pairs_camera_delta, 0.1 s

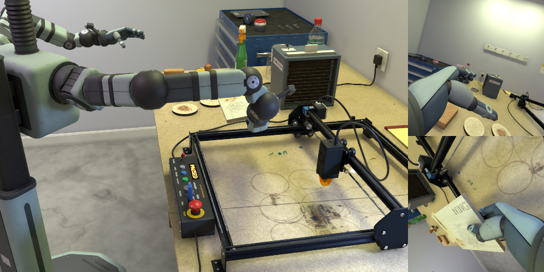R 141 -74 1210, -18 -47 87, 18 85 50, 5, tips 15 35 102, 19 52 105, 4 53 105, -10 53 102. L -283 -383 1698, 75 47 -47, -66 61 -45, 81, tips 13 10 103, 18 -89 104, 3 -89 105, -11 -90 102. Camera 696, 0 -88 -47

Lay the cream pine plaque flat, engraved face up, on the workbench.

R: position x=+0 y=-13 z=+17 rotation rx=+3.9 ry=+2.8 rz=+3.2 grip=-5 thumb thumb_x=+1 thumb_y=+21 thumb_z=-12 index index_x=-2 index_y=-16 index_z=-6 middle middle_x=+0 middle_y=-8 middle_z=-4 ring ring_x=+0 ring_y=-2 ring_z=+0 | L: position x=+0 y=+0 z=+0 rotation rx=+0.0 ry=+0.0 rz=-0.1
